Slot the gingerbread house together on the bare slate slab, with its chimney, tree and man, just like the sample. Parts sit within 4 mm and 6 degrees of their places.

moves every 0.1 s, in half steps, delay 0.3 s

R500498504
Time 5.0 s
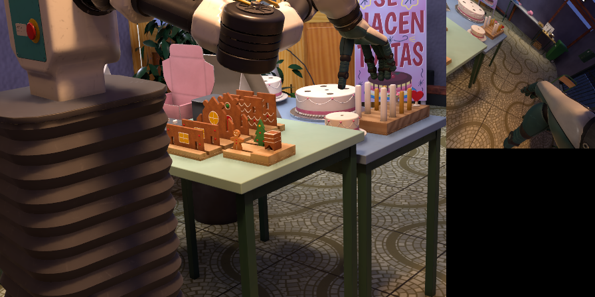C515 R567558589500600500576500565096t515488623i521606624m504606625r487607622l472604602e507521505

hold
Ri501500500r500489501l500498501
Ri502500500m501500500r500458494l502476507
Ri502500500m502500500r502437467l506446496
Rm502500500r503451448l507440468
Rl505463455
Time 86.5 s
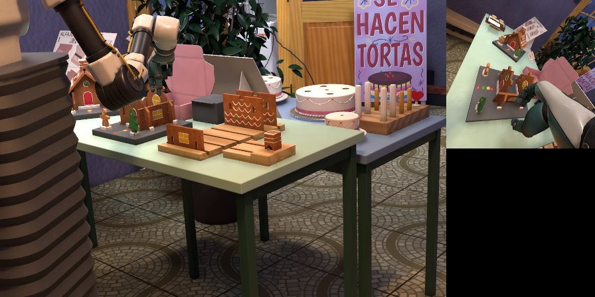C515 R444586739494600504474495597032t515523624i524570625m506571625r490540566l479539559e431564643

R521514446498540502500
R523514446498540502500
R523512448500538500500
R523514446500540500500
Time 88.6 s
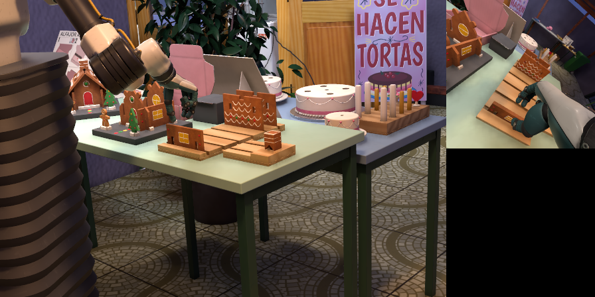C515 R462597698496600508570497572032t515523624i524570625m506571625r490540566l479539559e439543596

R498500506
R498500506
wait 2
R498524506t500505500i500495500m500496500
R496550508502502500500
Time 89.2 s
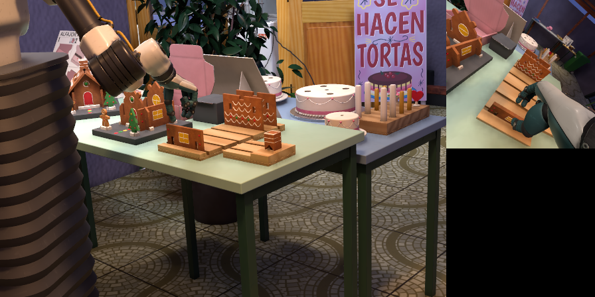C515 R462597699496600508570497572032t515523624i524570625m506571625r490540566l479539559e438544597

R494552510t500505500i500495500m500496500
R494536508t500504500i500495500m500496500
R496516506t500504500i500495500m500496500
R498506502i500495500m500496500
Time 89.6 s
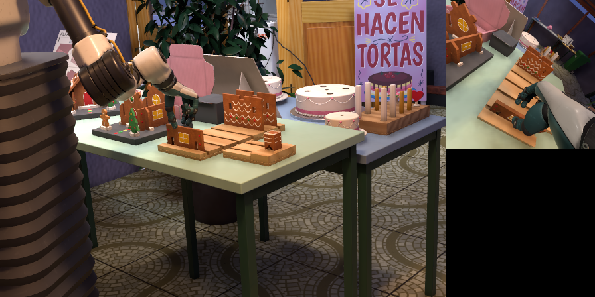C515 R462604699495600508570497571024t515527624i524566625m506567625r490540566l479539559e432550599

Rt500503500i500495500m500496500
R500498502t500504500i500495500m501496500
Rt500504500i500495500m501496500
Rt500504500i500495500m500496500
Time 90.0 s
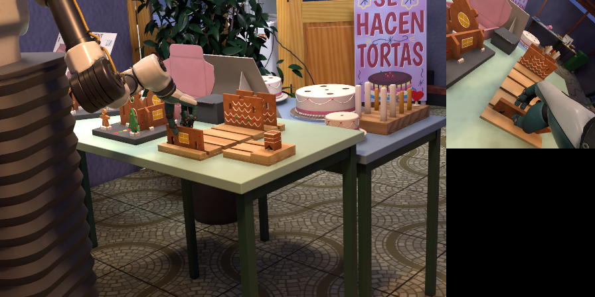C515 R461608700496600509570497571013t515532624i524559625m506562625r490540566l479539559e426554600

Rt500504500i500494500m500495500
Rt500499500i500499499m500495500
Ri499500499m500495500
Rt500504499i499496499m499500500
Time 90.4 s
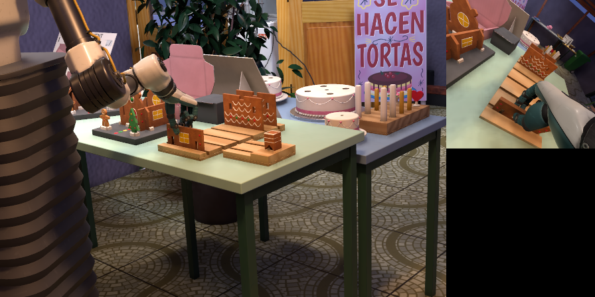C515 R461608700496600509570497571006t515535625i524555626m506557625r490540566l479539559e426554600

Rt501515496i498492498m499497498r500500499l500500499
Rt502524492i497488496m499493496r500500497l500500497
Rt503528489i496485494m499489494l501500497
Rr500500497
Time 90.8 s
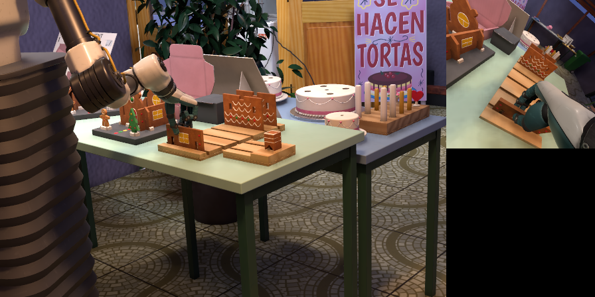C515 R461608700496600509570497571005t515534625i524554626m506554626r490540566l479539559e426554600

Ri497484493l502499498
Rl501499498
hold
Ri495488495
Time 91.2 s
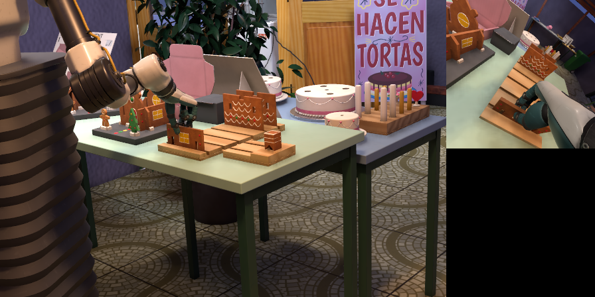C515 R461608700496600509570497571002t514536625i523554626m505554625r490540562l479539556e426554600

hold
hold
hold
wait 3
R498488502
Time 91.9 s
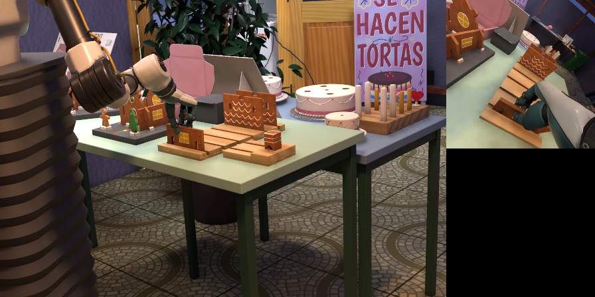C515 R461608700496600509570497571002t515536625i524553626m505554625r490540561l479538555e426554600

R498478502
R498466502
R498462502
R498472502
hold
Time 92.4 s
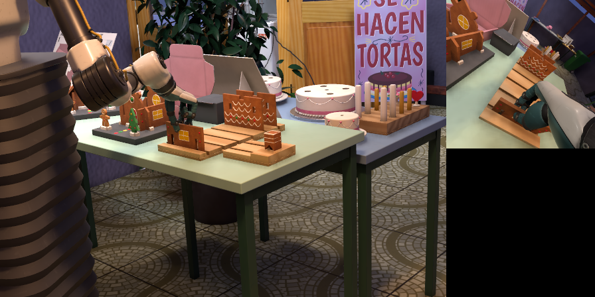C515 R461604700496600509570497571002t515536625i524553626m505554625r490540561l479538555e429552599

hold
R498498504
hold
R494476514498494500500
R481440532500482500500
R473408548500474498500
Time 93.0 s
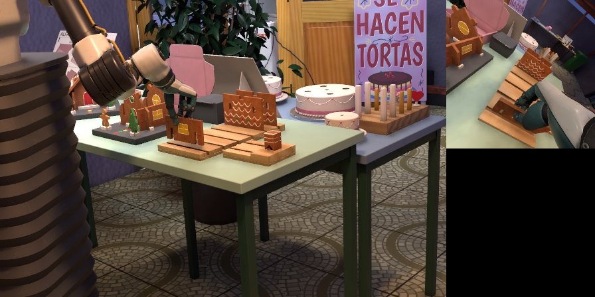C515 R461601700496600509570497571002t515536625i524553626m505554625r490540561l479538555e432550599

R469400554500472500500
R467398555498470500500
R467400553498470500500
R465406557500468500500
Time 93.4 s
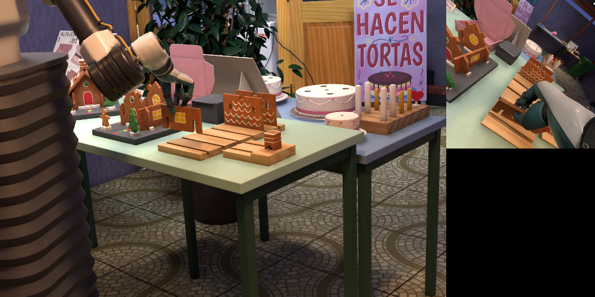C515 R458591705495600508563497578002t515536625i524553626m505554625r490540561l479538555e438547601

R463420565500466500500
R459440571500462502500
R455464573500460502500
R455480573500458500500
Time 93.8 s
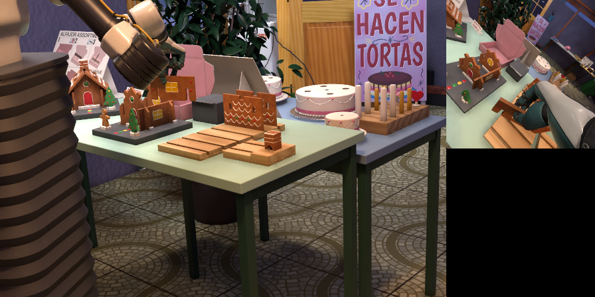C515 R451569717494600506542497591002t515536625i524553626m505554625r490540561l479538555e449548618

R455492573500460500500
R457496571500460500500
R457498571500460500500
R457498569502460500500
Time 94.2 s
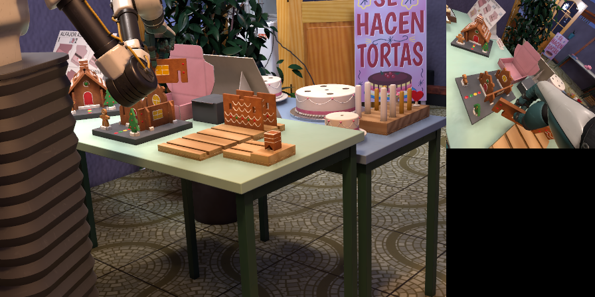C515 R444563729491600505518497598002t515536625i524553626m505554625r490540561l479538555e437561638

R457498569502460500500
R459496567500460500500
R457496569500460500500
R457496569502460500500
